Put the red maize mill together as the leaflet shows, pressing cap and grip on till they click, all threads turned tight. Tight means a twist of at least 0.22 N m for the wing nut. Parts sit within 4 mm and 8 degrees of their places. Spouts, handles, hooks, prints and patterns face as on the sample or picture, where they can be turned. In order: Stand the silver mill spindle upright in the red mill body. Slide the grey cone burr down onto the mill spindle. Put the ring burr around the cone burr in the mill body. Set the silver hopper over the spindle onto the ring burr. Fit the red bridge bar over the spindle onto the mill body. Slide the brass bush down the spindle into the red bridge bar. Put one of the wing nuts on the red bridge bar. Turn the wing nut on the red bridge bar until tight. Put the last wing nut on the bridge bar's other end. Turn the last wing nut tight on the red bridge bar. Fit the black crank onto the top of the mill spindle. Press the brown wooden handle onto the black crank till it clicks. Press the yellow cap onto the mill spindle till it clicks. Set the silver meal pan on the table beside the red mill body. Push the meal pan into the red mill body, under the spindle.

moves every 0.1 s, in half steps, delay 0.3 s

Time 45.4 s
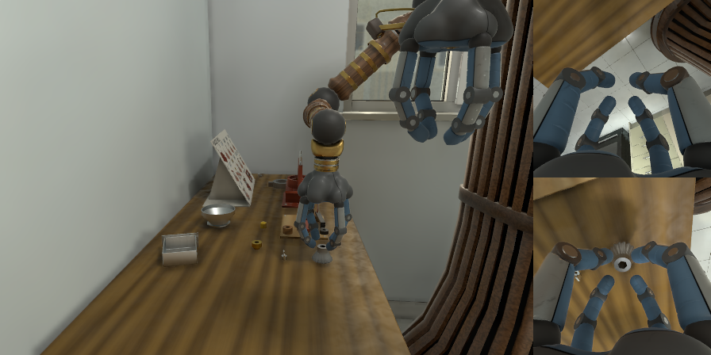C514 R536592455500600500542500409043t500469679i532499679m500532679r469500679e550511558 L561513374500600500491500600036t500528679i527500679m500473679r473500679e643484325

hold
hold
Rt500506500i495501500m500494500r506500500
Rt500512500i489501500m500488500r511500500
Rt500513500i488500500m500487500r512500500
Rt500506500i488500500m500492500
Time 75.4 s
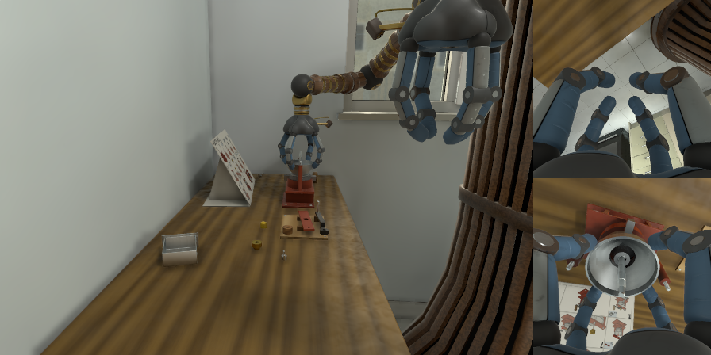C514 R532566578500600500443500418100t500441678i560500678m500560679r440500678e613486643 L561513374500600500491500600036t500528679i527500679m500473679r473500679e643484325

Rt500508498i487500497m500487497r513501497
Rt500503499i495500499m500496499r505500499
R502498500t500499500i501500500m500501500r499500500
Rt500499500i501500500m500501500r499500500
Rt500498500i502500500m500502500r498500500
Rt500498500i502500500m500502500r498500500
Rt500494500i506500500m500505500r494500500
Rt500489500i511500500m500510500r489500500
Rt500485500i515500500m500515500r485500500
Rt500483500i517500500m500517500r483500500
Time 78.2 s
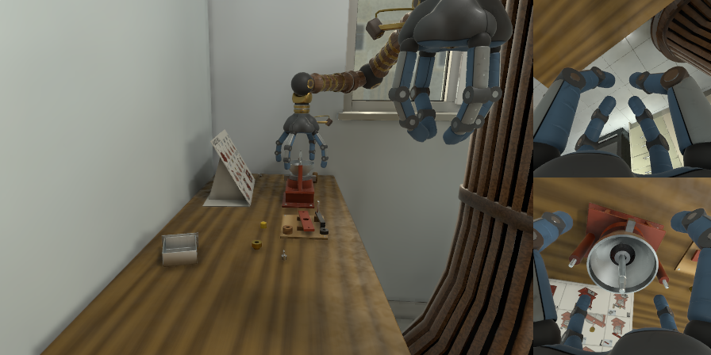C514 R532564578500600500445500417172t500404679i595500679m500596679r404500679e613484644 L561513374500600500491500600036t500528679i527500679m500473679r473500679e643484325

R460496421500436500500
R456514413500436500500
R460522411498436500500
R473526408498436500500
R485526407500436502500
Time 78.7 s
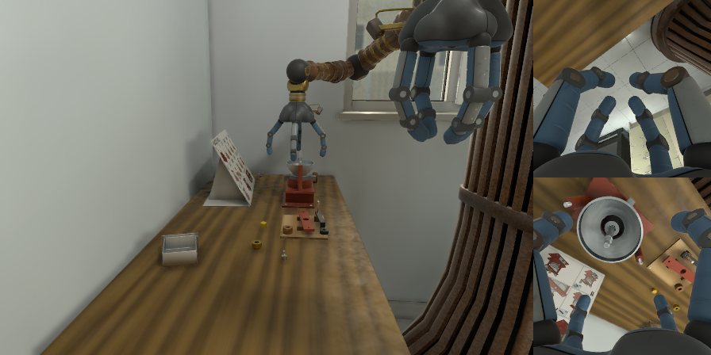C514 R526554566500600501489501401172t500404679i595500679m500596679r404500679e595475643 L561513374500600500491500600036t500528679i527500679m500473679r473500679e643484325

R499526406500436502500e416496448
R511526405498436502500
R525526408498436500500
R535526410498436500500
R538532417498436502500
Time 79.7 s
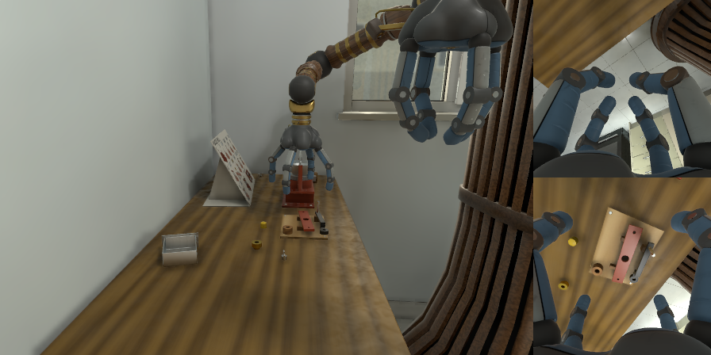C514 R528573514500600500593500464172t500404679i595500679m500596679r404500679e549476610 L561513374500600500491500600036t500528679i527500679m500473679r473500679e643484325

R504544500498476500500
R502530502498490502500
R502514502
R502502502500500500500
hold
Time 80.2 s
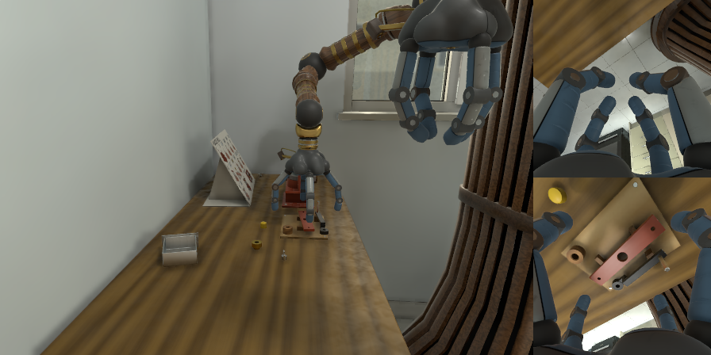C514 R531587508501600501600499500172t500404679i595500679m500596679r404500679e546478604 L561513374500600500491500600036t500528679i527500679m500473679r473500679e643484325

hold
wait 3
R502500504
hold
hold
hold
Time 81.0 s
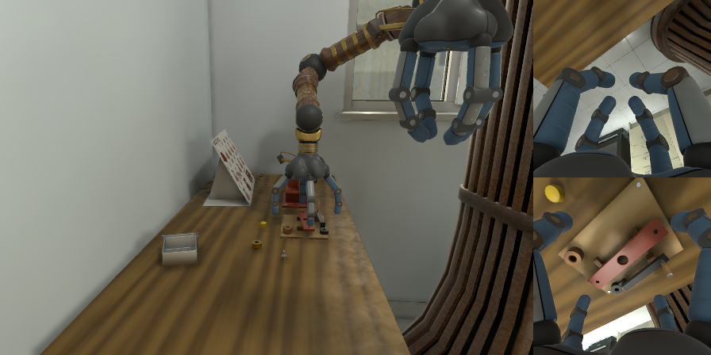C514 R531589508500600500600500501172t500404679i595500679m500596679r404500679e546479603 L561513374500600500491500600036t500528679i527500679m500473679r473500679e643484325

R502518502
R504534502498500502500
R504536502
R502526502
R502514502
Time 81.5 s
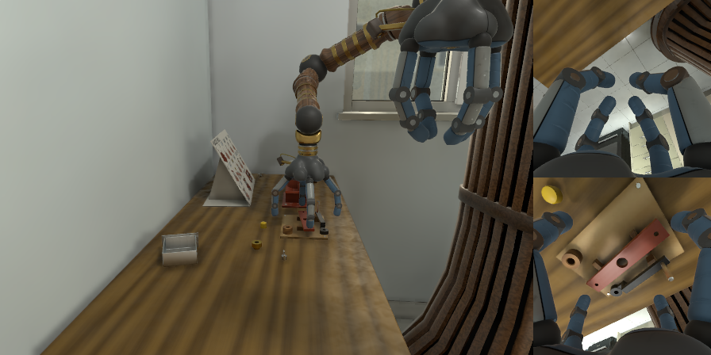C514 R531592508500600500600500501172t500404679i595500679m500596679r404500679e546480603 L561513374500600500491500600036t500528679i527500679m500473679r473500679e643484325

hold
hold
hold
Ri489500501r511500501
hold
Ri490500500r510500500
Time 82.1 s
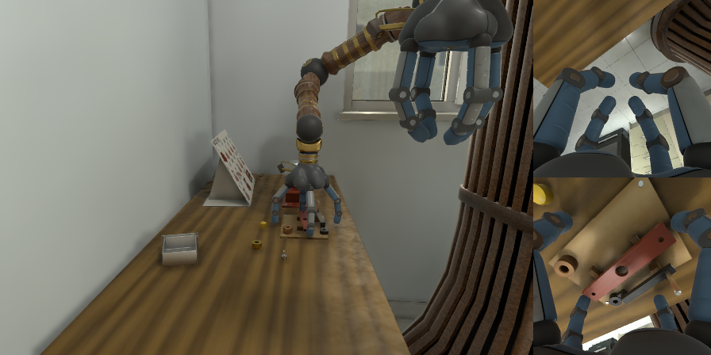C514 R531597508500600500600500501172t500404679i595500679m500596679r404500679e547483602 L561513374500600500491500600036t500528679i527500679m500473679r473500679e643484325

Ri491501500r509500500
Ri489501500r511501500
Ri486501500r514501500
Ri483501501r516501501
Ri481500501r519500501
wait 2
R502482502
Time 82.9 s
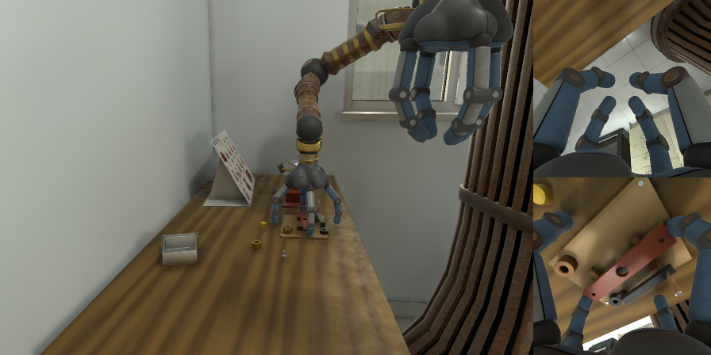C514 R531597509500600500600500501172t500404679i588501679m500596679r412501679e547483602 L561513374500600500491500600036t500528679i527500679m500473679r473500679e643484325

R502462502
R500440502
R502424502500502500500
R504410504
R501400510500502500500
R502400524500504498500
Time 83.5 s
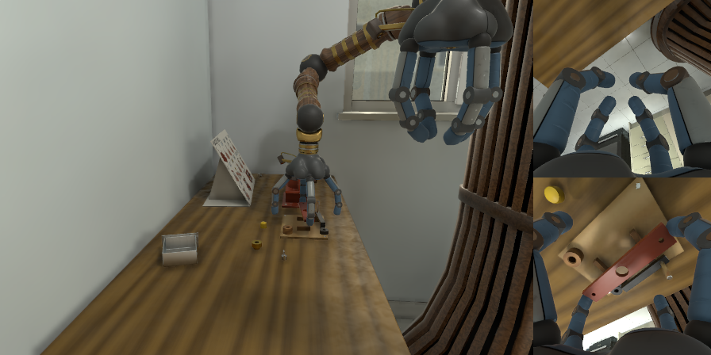C514 R531588509499600499600501501172t500404679i588500679m500596679r412500679e547480604 L561513374500600500491500600036t500528679i527500679m500473679r473500679e643484325

R503408544
R503424566500502498500
R504438583500502500500
R505450593500504500500
R503458596
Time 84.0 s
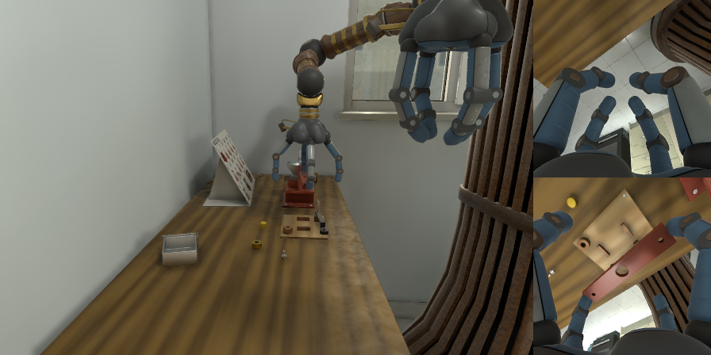C514 R531561517499600499600501498172t500404679i588500679m500596679r412500679e549462617 L561513374500600500491500600036t500528679i527500679m500473679r473500679e643484325

R503464598502502498500
R503466600502502498500
R503466600500504500500
R505466599500504500500e576444552
R505468599
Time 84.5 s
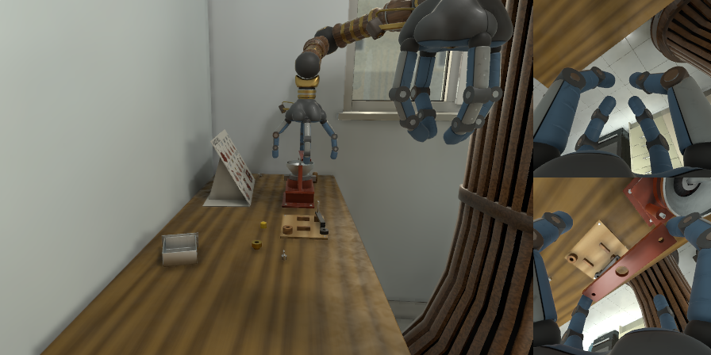C514 R532549544500600500600500496172t500404679i588500679m500596679r412500679e567447637 L561513374500600500491500600036t500528679i527500679m500473679r473500679e643484325

R503472598502502500500
R503482594502504500500
R504496583
R504520554500502498500
R502540524
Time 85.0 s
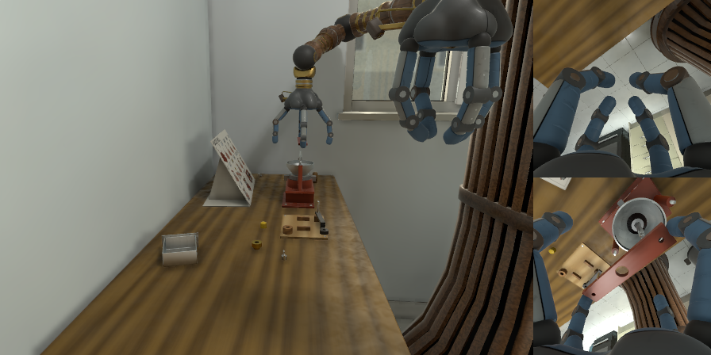C514 R532542568499600500600501494172t500404679i588500679m500596679r412500679e586436648 L561513374500600500491500600036t500528679i527500679m500473679r473500679e643484325

R500540506
R500528498
R502512498
R504502498
hold
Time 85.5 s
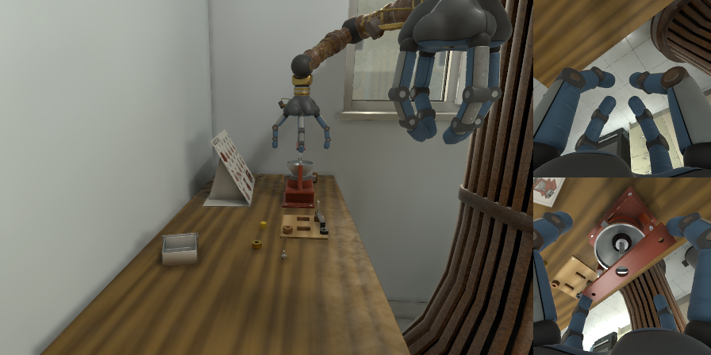C514 R532550578500600499600500492172t500404679i588500679m500596679r412500679e594437651 L561513374500600500491500600036t500528679i527500679m500473679r473500679e643484325

hold
hold
hold
hold
R500496498
hold
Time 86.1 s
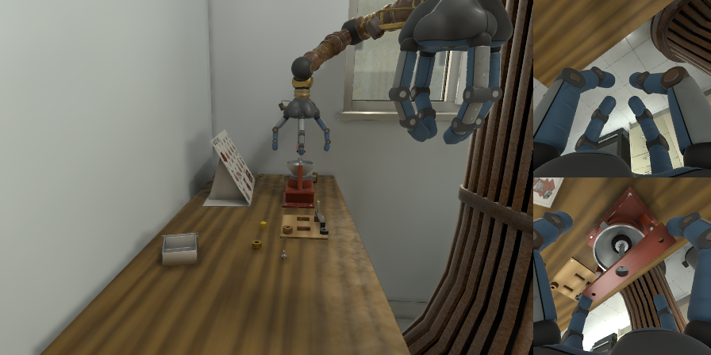C514 R532551578500600500600500492172t500404679i588500679m500596679r412500679e594439651 L561513374500600500491500600036t500528679i527500679m500473679r473500679e643484325

hold
hold
R504504498500502504500
R504512498
R504518500
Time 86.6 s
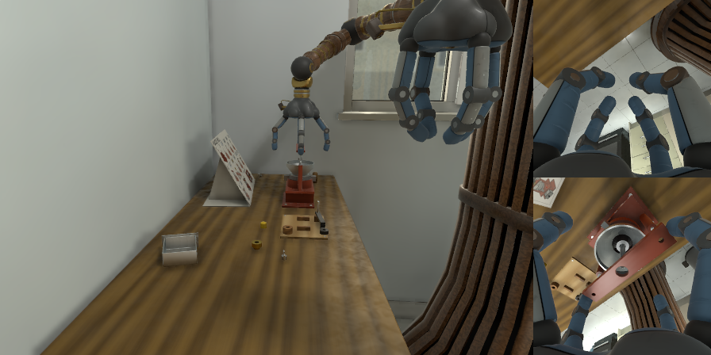C514 R532551578500600500600500492172t500404679i588500679m500596679r412500679e594439651 L561513374500600500491500600036t500528679i527500679m500473679r473500679e643484325

R504522500500500502500
R502524500
R502520500
R502514498
R502508500
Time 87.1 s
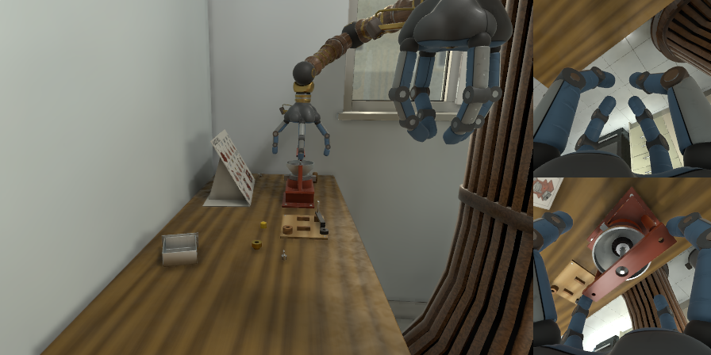C514 R533556578498600500600502491172t500404679i588500679m500596679r412500679e595442651 L561513374500600500491500600036t500528679i527500679m500473679r473500679e643484325

R502506500
R502506500
R502508500
R502510500
R502512500
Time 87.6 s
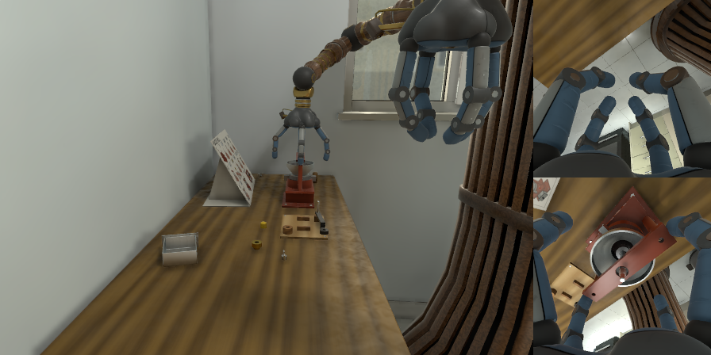C514 R532560578498600500600502491172t500404679i588500679m500596679r412500679e594445651 L561513374500600500491500600036t500528679i527500679m500473679r473500679e643484325

R502510498
R504506498
R504500500
hold
hold
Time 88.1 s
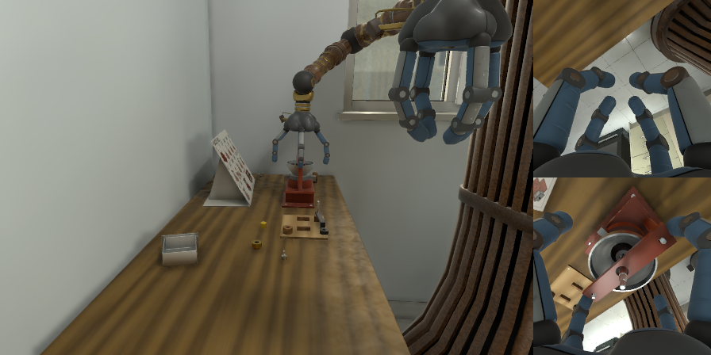C514 R532563578498600500600502491172t500404679i588500679m500596679r412501679e594448650 L561513374500600500491500600036t500528679i527500679m500473679r473500679e643484325

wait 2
R502500500i497500500r503500500
Ri500500501r500500501
R502498500t500499500i501500500m500501500r499500500
Rt500498500i501500500m500502500r499500500
Rt500497500i501500500m500503500r499500500
Rt500499500i501500500m500501500r499500500
Rm500498500
Rt500501500i503500500m500497500r497500500
Rt500502500i504500500r496500500
Rt500502500
R502496500t500502500
R502492500
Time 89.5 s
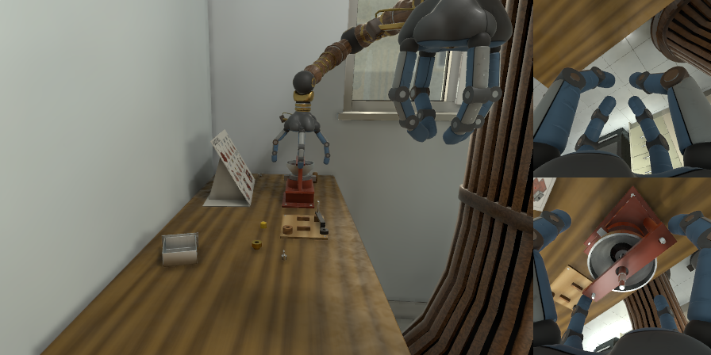C514 R532563578498600500600502491173t500403679i594500679m500595679r406500679e594448650 L561513374500600500491500600036t500528679i527500679m500473679r473500679e643484325

R502488500
R502484500
R502480500
R502478500
R502484500
hold
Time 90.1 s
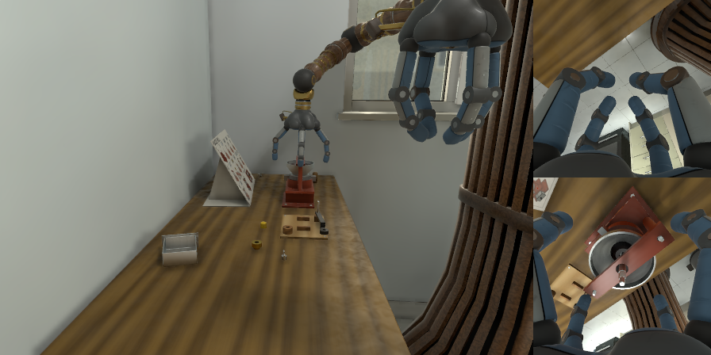C514 R532561578498600500600502491171t500404679i594500679m500595679r406500679e594446651 L561513374500600500491500600036t500528679i527500679m500473679r473500679e643484325

hold
hold
hold
R498470494500504500500t500504500i497500500m500498500r503500500
R491446483500508500500t500509500i492500500m500492500r508500500
R469458458500512500500t500512500i488500500m500489500r512500500
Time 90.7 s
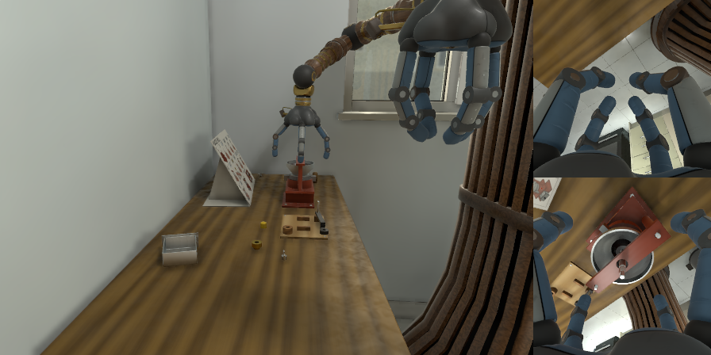C514 R532558578498600500600502491171t500404679i595500679m500595679r405500679e595444651 L561513374500600500491500600036t500528679i527500679m500473679r473500679e643484325

R451486432500516500500t500510500i488500500m500488500r512500500e414514464
R440510417500518498500i488500500m500488500r512500500e399532453
R438524415500518498500t500504500i488500500m500488500r512500500
R438530417500518500500t500504500i488500500m500488500r512500500
R442532422500518502500t500507500i488500500m500488500r512500500
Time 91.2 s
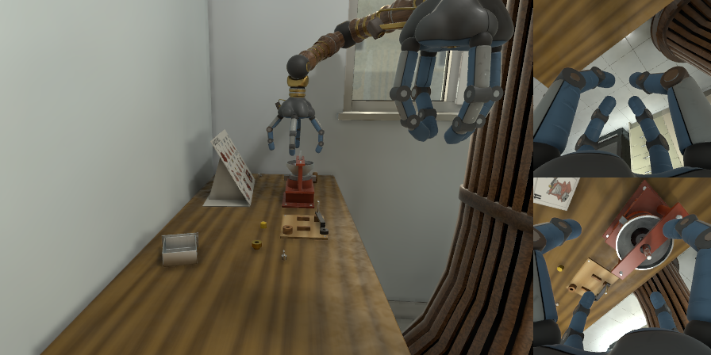C514 R523551564498600500598502479144t500418679i580500679m500581679r420500679e579444645 L561513374500600500491500600036t500528679i527500679m500473679r473500679e643484325

R444532420500518502500t500509500i488500500m500488500r512500500
R448532418500518502500t500509500i488500500m500488500r512500500
R450534414500518502500t500510500i488500500m500488500r512500500
R454534410500520502500t500512500i488500500m500488500r512500500
R463534407500520502500t500512500i488500500m500488500r512500500e442542420
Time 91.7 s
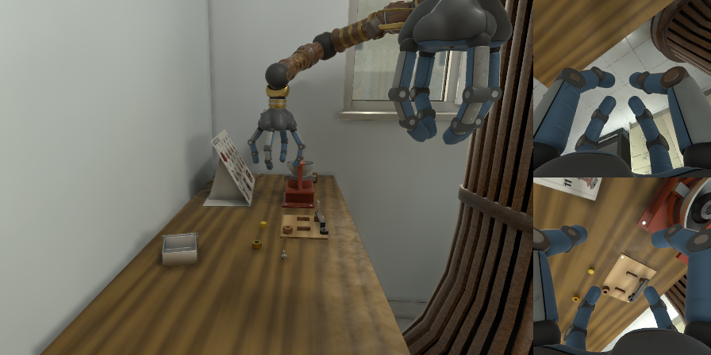C514 R507560544499600500593501463119t500427679i564500679m500565679r436500679e561456631 L561513374500600500491500600036t500528679i527500679m500473679r473500679e643484325

R471534406498518502500t500512500i488500500m500488500r512500500e448538418
R481534404498518502500t500512500i488500500m500488500r512500500
R489534403500518502500t500512500i488500500m500487500r512500500
R493534401500518502500t500512500i488500500m500487500r512500500
R493532401498518502500t500512500i495500500m500494500r506500500e468536411
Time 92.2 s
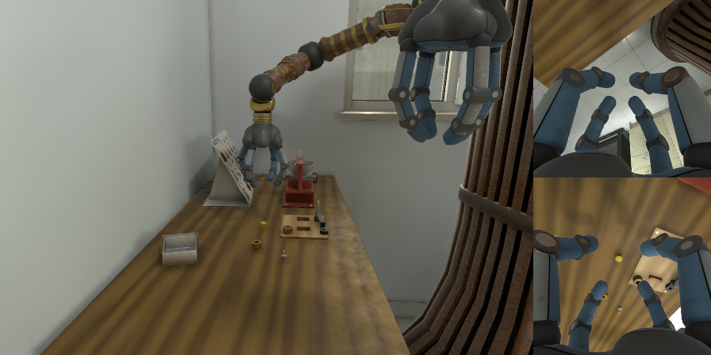C514 R496570518500600500585500447083t500445679i546500679m500547679r454500679e544468609 L561513374500600500491500600036t500528679i527500679m500473679r473500679e643484325

R497534402498518502500t500512500i494500500m500494500r505500500e472532412
R497534402498518502500t500502500i498500499m500497499r502500499e477532408
R497534408498518502500t500506497i485500494m500484494r515500494
R496532417500516502500t500502500i499500500m500498500r502500500
R497530432500514502500t500503501
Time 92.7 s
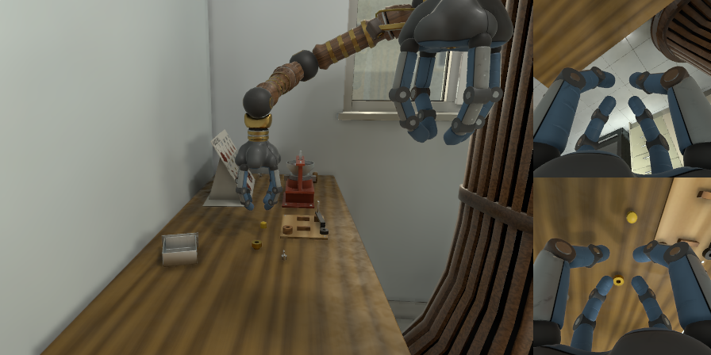C514 R494580491500600500574500433050t500464679i534500679m500534679r467500679e535478585 L561513374500600500491500600036t500528679i527500679m500473679r473500679e643484325

R500530450498510502500t500501502r494500503
R500528470498506502500t500504499i495500498m500495498r505500498
R501524488t500502500i501500500m500501500r499500500
hold
R502502502m500504501
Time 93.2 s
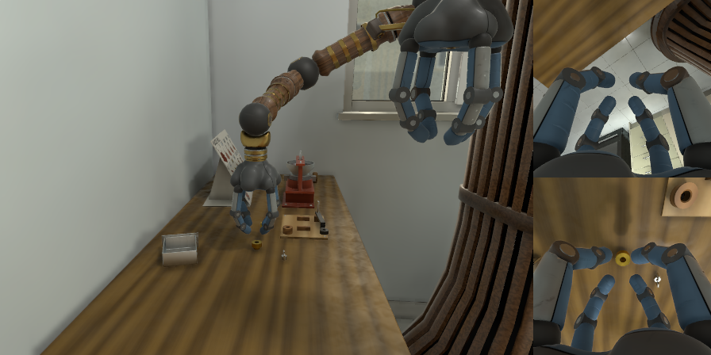C514 R493589471500600500565500424044t500467679i531500679m500530679r470500679e532486563 L561513374500600500491500600036t500528679i527500679m500473679r473500679e643484325

hold
hold
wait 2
R502498504
hold
hold
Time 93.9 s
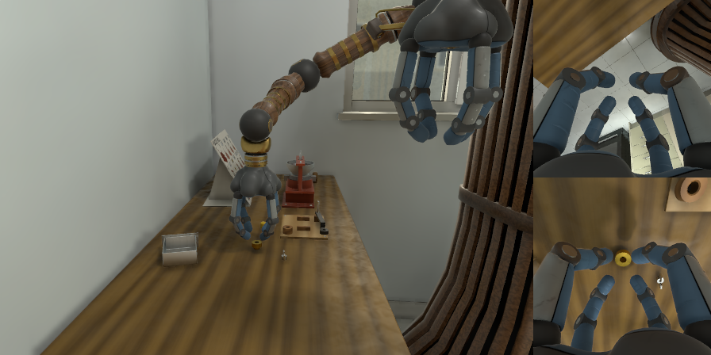C514 R493591470500600500564500423043t500468679i531500678m500531679r469500679e533488561 L561513374500600500491500600036t500528679i527500679m500473679r473500679e643484325

hold
R504516502
R506532502e505512486
R506534502e505512486
R502524502e503510488
R502514502
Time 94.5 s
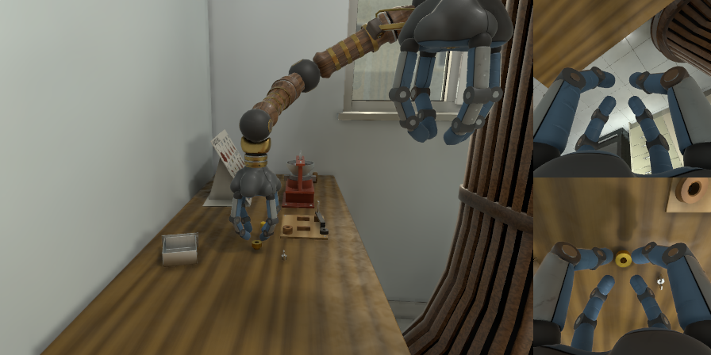C514 R493593470500600500564500423043t500468679i531500678m500531679r469500679e533488561 L561513374500600500491500600036t500528679i527500679m500473679r473500679e643484325

hold
hold
hold
Rt500506500i495500500m500495500r505500500
Rt500512500i490500500m500489500r510500500
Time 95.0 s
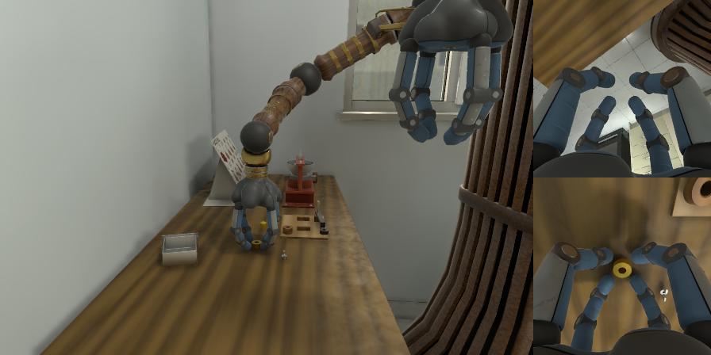C514 R494599470500600500564500423043t500468679i531500678m500531679r469500679e534490559 L561513374500600500491500600036t500528679i527500679m500473679r473500679e643484325

Rt500512500i489500500m500488500r512500500
Rt500506500i488500500m500489500r511500500
Rt500501500i495500500m500499500r502500500
Rt500504498i498500498m500496497r504500498
Rt500508496i493500495m500491495r509500495
Rt500511494i488500493m500485492r514500492
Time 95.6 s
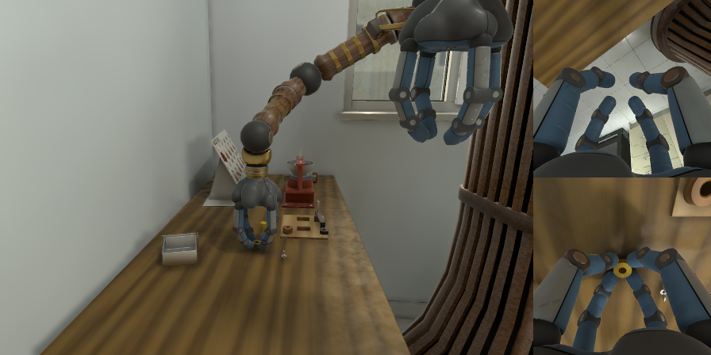C514 R494599470500600500564500423024t500479680i522500680m500522680r478500680e534490559 L561513374500600500491500600036t500528679i527500679m500473679r473500679e643484325

R502490502i487500493m500485492r515500492
R502472502t500510495
R505456512r513501493
R512446529i488499494
R520444552
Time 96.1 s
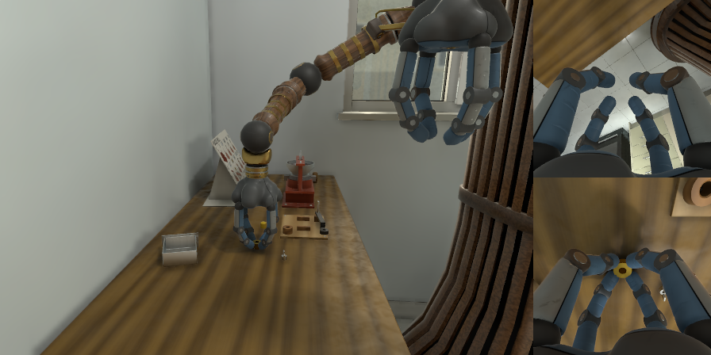C514 R494598470500600500564500423022t500480679i521501678m500522679r479500679e534490560 L561513374500600500491500600036t500528679i527500679m500473679r473500679e643484325

R527446572e508474579
R532452587e516472589
R533456593e521474592
R535460593e528478590
R535458593e532476589
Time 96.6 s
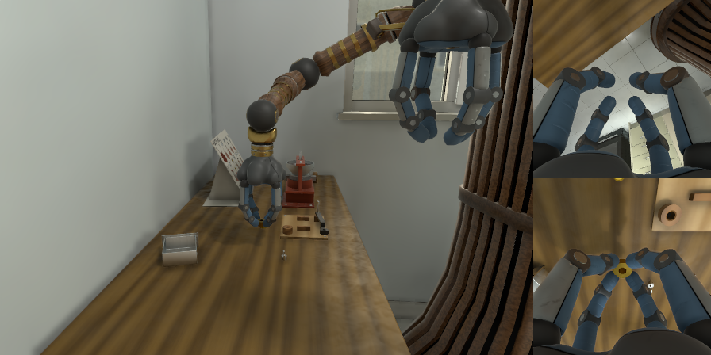C514 R497585480499600500564501423022t500480679i521500678m500521679r479500679e535485574 L561513374500600500491500600036t500528679i527500679m500473679r473500679e643484325

R535458593e536472587
R535460593e538470583
R535460593e542468581
R535460595e546464580
R533460595
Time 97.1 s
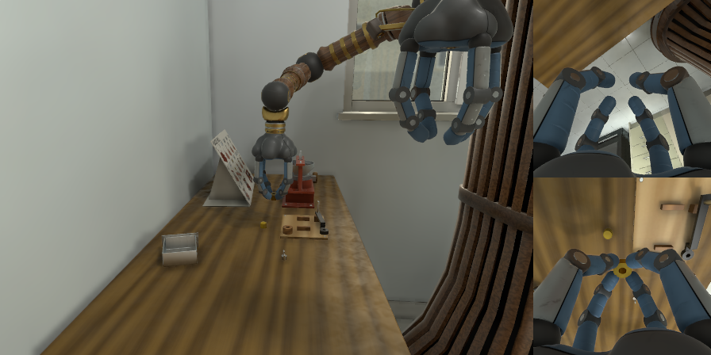C514 R506573505499600500564501423022t500480679i521500678m500521679r479500679e543478600 L561513374500600500491500600036t500528679i527500679m500473679r473500679e643484325

R533460593500500498500
R535460593
R535460593
R535460593
R533460591
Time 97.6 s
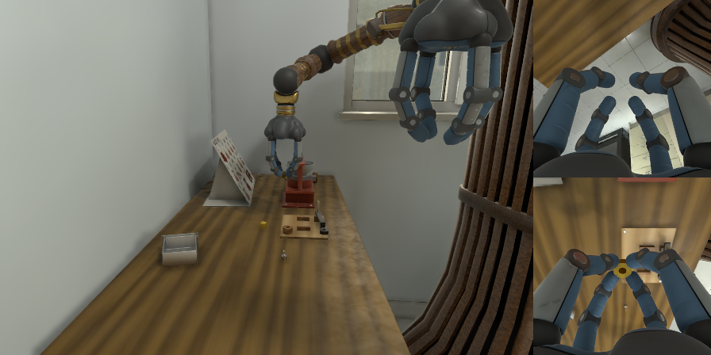C514 R515562530499600500564500423022t500480679i521500678m500521679r479500679e558468623 L561513374500600500491500600036t500528679i527500679m500473679r473500679e643484325

R533458591e570448555
R535458591
R534462589
R532468583
R529478570
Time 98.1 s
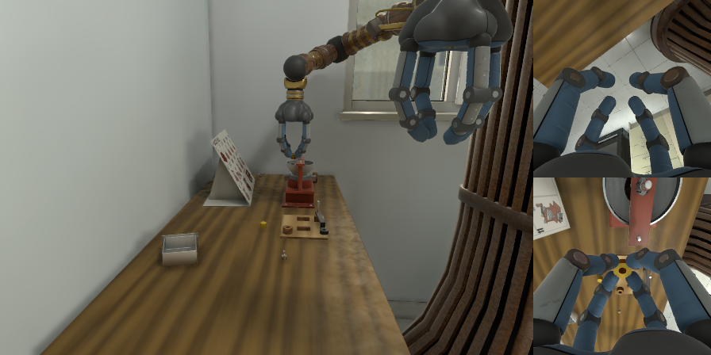C514 R525550558499600500564500423022t500480679i521500678m500521679r479500679e583453645 L561513374500600500491500600036t500528679i527500679m500473679r473500679e643484325

R522492558
R513506537
R507518517
R504520502
hold
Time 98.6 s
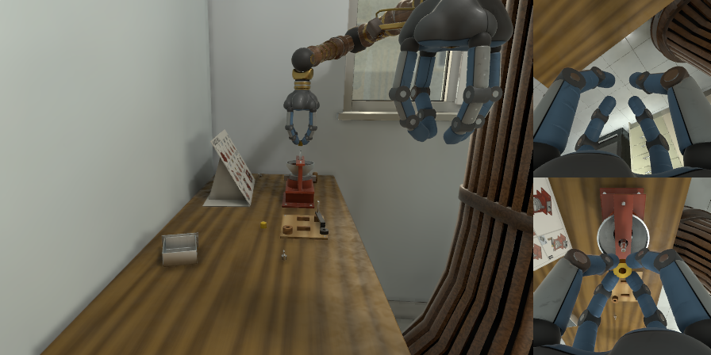C514 R532544576499600499564500423022t500480679i521500678m500521679r479500679e599447652 L562513374500600500491500600036t500528679i527500679m500473679r473500679e643484325

hold
hold
hold
hold
hold
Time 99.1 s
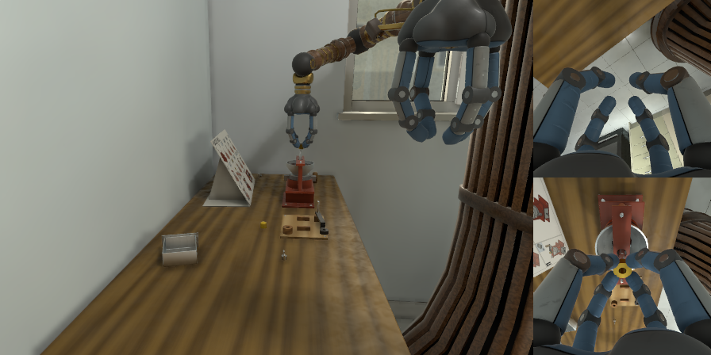C514 R533548578500600500564500423022t500480679i521500678m500521679r479500679e601448652 L561513374500600500491500600036t500528679i527500679m500473679r473500679e643484325

R500500498
hold
hold
hold
R502502500
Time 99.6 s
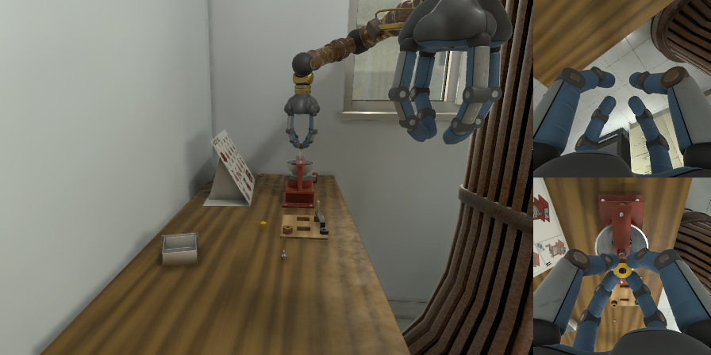C514 R533548578500600500564500423022t500480679i521500678m500521679r479500679e600448652 L561513374500600500491500600036t500528679i527500679m500473679r473500679e643484325

R500508500502500500500
R500512500
R500514500
R502516500500500502500
R502516500
R502516500
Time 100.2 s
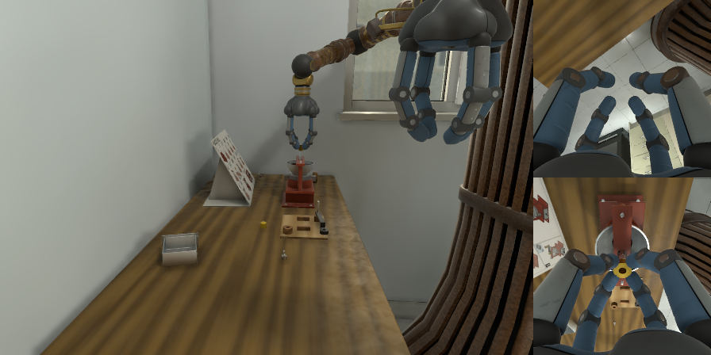C514 R532550578500600501564501423022t500480679i521500678m500521679r479500679e599450652 L561513374500600500491500600036t500528679i527500679m500473679r473500679e643484325

R502516500
R502518500m501486493r514501492
R502516500
R502514500
R502512500
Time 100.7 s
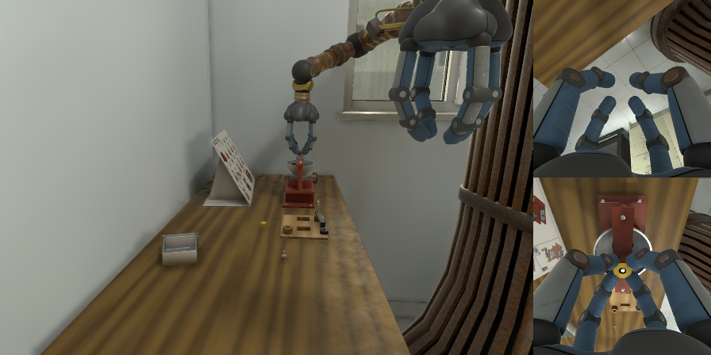C514 R532554578499600501564501423022t500480679i521500678m500521679r479500679e599452651 L561513374500600500491500600036t500528679i527500679m500473679r473500679e643484325

R502510500
R502508500
hold
hold
hold
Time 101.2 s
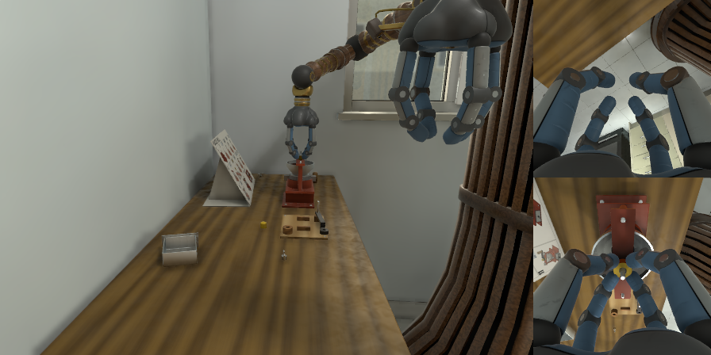C514 R532559578499600500564501423022t500480679i521500678m501521679r480500678e599455651 L561513374500600500491500600036t500528679i527500679m500473679r473500679e643484325

Rt500505498i494499497m500493497r507500497
Rt500501500i499500500m500499500r501500500
Rt500499500i501500500m500501500r499500500
Rt500499500i501500500m500502500r499500500
Rt500498499i502500499m500502499r498500499
Rt500497499i503500499m500503499r498500499
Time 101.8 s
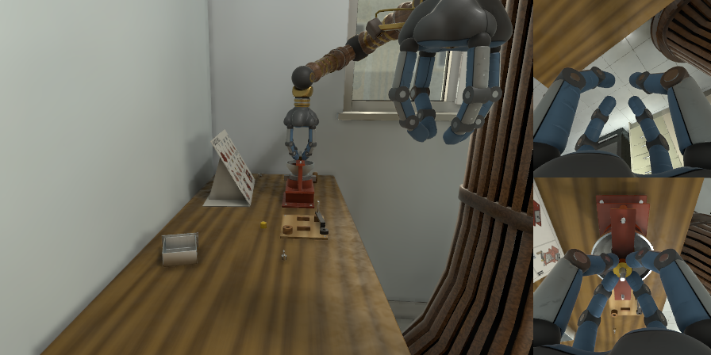C514 R532559578499600500564501423023t500479679i522500679m501522679r479500679e599455651 L561513374500600500491500600036t500528679i527500679m500473679r473500679e643484325

Rt500490500i508500500m500509500r492500500
Rt500491500r492500500
Rt500494500m499506501
hold
hold
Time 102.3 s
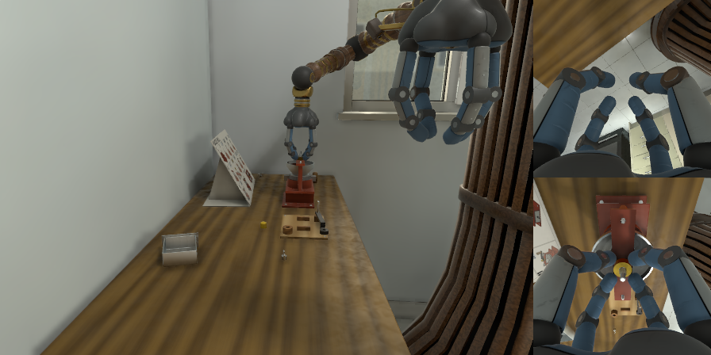C514 R532559578499600501564501423040t500470679i529500679m501529678r472500679e599455651 L561513374500600500491500600036t500528679i527500679m500473679r473500679e643484325

hold
R502496500
R502492500
R502480500
R504464500500502500500
R501454490500506500500
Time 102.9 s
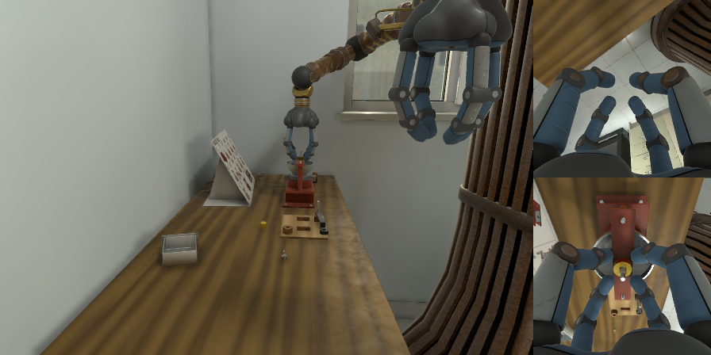C514 R532559578499600501564501423044t500468679i531500679m500532679r469500678e599455651 L561513374500600500491500600036t500528679i527500679m500473679r473500679e643484325

R496448470500510500500e470478494
R492464441500512500500
R486496415500514500500
R483524401500516498500
R483536397500516498500
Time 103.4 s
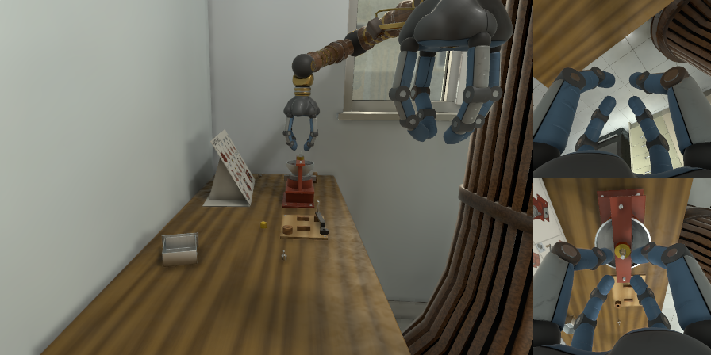C514 R531548571499600501559501419044t500468679i531500679m500532679r469500678e594451650 L562513374500600500491500600036t500528679i527500679m500473679r473500679e643484325

R485538399500514500500
R487538401500514502500
R487538403498516502500
R485538403498516502500
R485538401500516500500
